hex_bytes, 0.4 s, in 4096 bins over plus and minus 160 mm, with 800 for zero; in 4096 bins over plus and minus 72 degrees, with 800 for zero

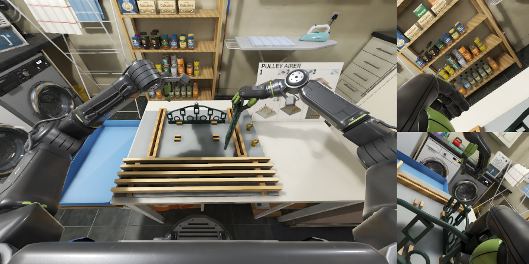R 165 380 442, -36 93 5, -90 -36 25, 0, tips 15 44 123, 20 51 124, 4 49 124, -12 48 122, -27 49 109. L -126 332 490, -1 96 27, 0 27 -96, 34, tips 15 -22 124, 21 -71 125, 4 -71 126, -12 -72 122, -27 -74 109. Base. Head 0 50. Camera 546, 0 77 64, 100 0 0

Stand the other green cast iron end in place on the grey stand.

78A7177C57DD8AD636FF5800800800800800800802814809800800800800800800C567AA8ED7FB8007F0A4E800800800800800800800800800800800800800800800800800800800800
